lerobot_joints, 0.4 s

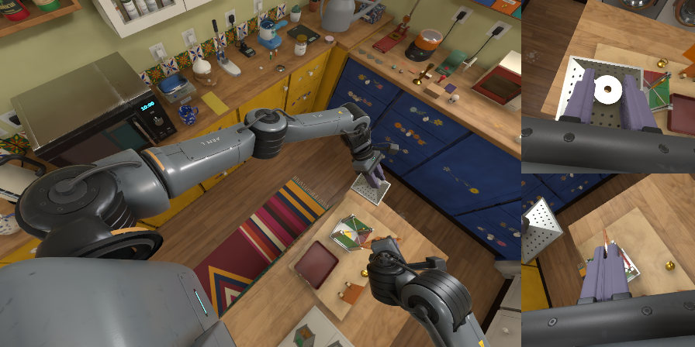R joints 65 38 -82 113 -67 -63 -18, 540 -129 350, 71 -1 -70, -19 -97 -18, 2. L joints 71 10 -82 29 -50 30 -146, 697 29 308, 18 -74 -64, -97 -24 0, 31. Torso joints 786. Base. Camera 195 50 957, 25 35 -90, 81 -58 0
{"right_j1.pos": 65.1, "right_j2.pos": 37.7, "right_j3.pos": -82.0, "right_j4.pos": 113.2, "right_j5.pos": -66.7, "right_j6.pos": -63.0, "right_j7.pos": -17.9, "right_grip.pos": 2, "left_j1.pos": 71.4, "left_j2.pos": 9.5, "left_j3.pos": -81.5, "left_j4.pos": 28.8, "left_j5.pos": -49.9, "left_j6.pos": 29.9, "left_j7.pos": -145.6, "left_grip.pos": 33, "t1.pos": 785.7, "forward.pos": 0.0, "left.pos": 0.0, "turn_left.pos": 0.0}

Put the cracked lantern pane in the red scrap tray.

{"right_j1.pos": 52.1, "right_j2.pos": 33.1, "right_j3.pos": -74.0, "right_j4.pos": 113.5, "right_j5.pos": -82.8, "right_j6.pos": -78.8, "right_j7.pos": 7.5, "right_grip.pos": 0, "left_j1.pos": 71.4, "left_j2.pos": 9.5, "left_j3.pos": -81.5, "left_j4.pos": 28.8, "left_j5.pos": -49.9, "left_j6.pos": 29.9, "left_j7.pos": -145.6, "left_grip.pos": 0, "t1.pos": 786.1, "forward.pos": 0.0, "left.pos": -0.1, "turn_left.pos": 0.0}
